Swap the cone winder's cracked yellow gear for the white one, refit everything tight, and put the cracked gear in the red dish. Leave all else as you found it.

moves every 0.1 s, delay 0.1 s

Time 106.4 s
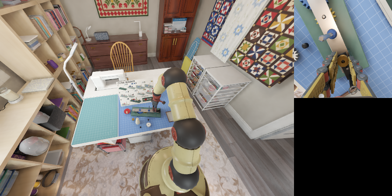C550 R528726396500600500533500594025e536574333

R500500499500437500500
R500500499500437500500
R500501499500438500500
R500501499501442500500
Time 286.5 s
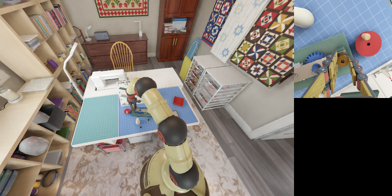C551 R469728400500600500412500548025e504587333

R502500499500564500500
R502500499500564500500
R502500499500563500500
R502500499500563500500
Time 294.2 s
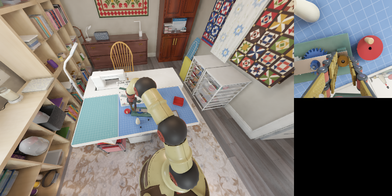C550 R469729400500600500405500533025e504587333

R502501500501561500500
R502501500500561500500
R502500500500561500500
R502500500501562500500
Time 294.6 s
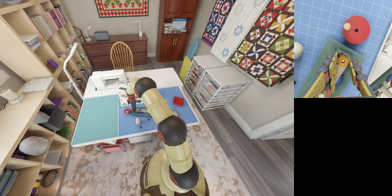C550 R469729401500600500462500593025e504587334

R502501500501562500500
R502501500500562500500
R503501500501562500500
R503501499501561500500
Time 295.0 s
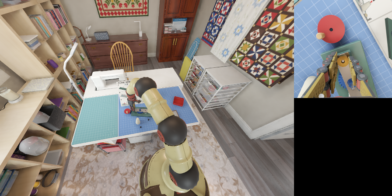C550 R469729401500600500547500588025e504587334

R503501499500561500500
R503501499500562500500
R503501499500562500500
R503501499500562500500
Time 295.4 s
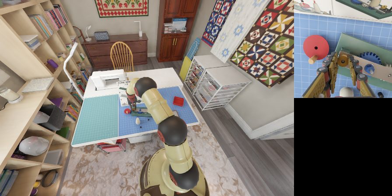C550 R469729401499600500598501521025e504587333

R503501499500561500500
R503501499500561500500
R502501498500562500500
R502501498500562500500
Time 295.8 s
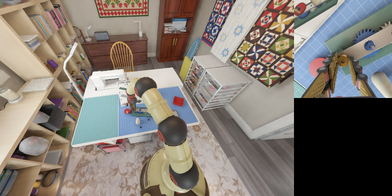C550 R469729400500600500579500439025e505587333

R502501498500554500500
R502501498500543500500
R502500498500537500500
R501500499500496500500
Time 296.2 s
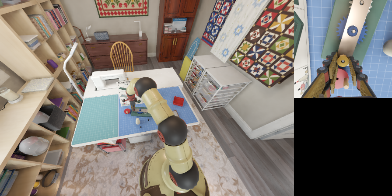C551 R469729400500600500520500402025e504587333

hold
hold
hold
hold
R501500499500507500500
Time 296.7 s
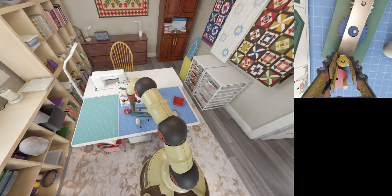C551 R469729400500600500529500404025e504587333

R501500499500516500500
R501500499500521500500
R501500499500521500500
R501500499500518500500
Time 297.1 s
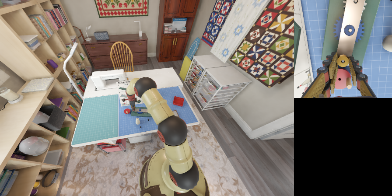C551 R469729400500600500513500401025e504587333

R501500499500515501500
R501500499500510501500
R501500499500506500500
hold
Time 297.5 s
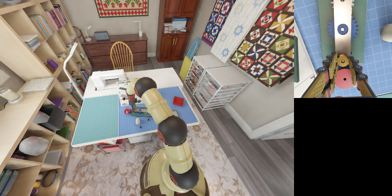C551 R469729400499600500495500400025e504587333

hold
R501500499500502500540
R501500499500502500540
R501500499500502501540
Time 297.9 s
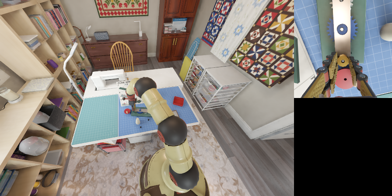C551 R469729400500600500493500400025e504587333

R502500499500502501540
R502500500500501500540
R501500500500500500540
R500500500500500500540
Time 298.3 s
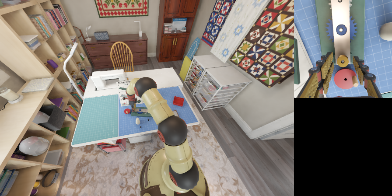C550 R469729400500600500492500400051e504587333

R501501499500500500533
hold
hold
hold
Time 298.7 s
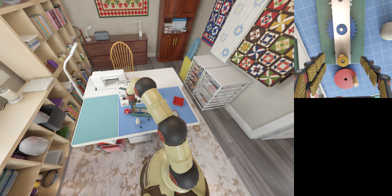C551 R469729400500600500492500400087e504587333

hold
R501499499
R501492499
R500486499
R492484500
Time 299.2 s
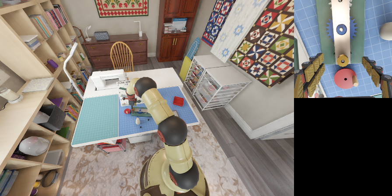C551 R469728400500600500492500400088e504586333

R482489499
R468498499500499500500
R459506499
R462514499500499500500
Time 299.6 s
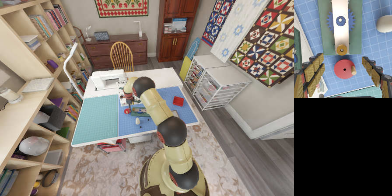C550 R461723400500600500492500400088e501586332

R473518499
R487521499
R496519499
R502513499
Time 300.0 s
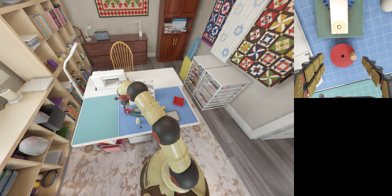C551 R450730400500600500493500400088e494594333

hold
hold
R501500499
R501502499
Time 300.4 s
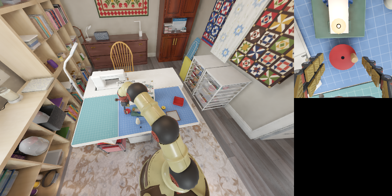C551 R449733400500600500493500400088e493596333

R501508499
R502514499
R502516499
R502513500
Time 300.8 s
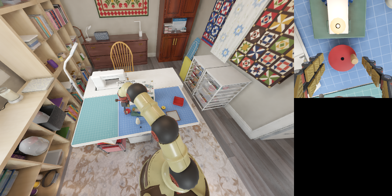C550 R450736400500600500493500400088e493598334

R501507500
hold
hold
hold
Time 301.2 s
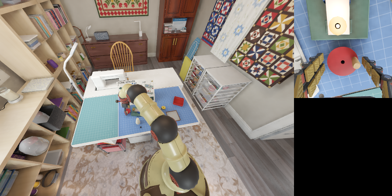C551 R450740400500600500493500400088e492600335

R501501499500500500474
hold
R501500499
hold
hold
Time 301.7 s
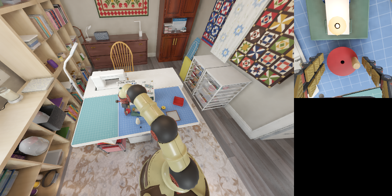C551 R450740400500600500493500400088e492600335

hold
hold
hold
hold
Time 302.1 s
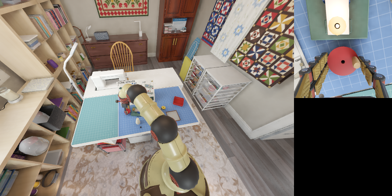C551 R450740400500600500493500400070e492600335

hold
hold
R501500499500500500490
R501499499
R501496500
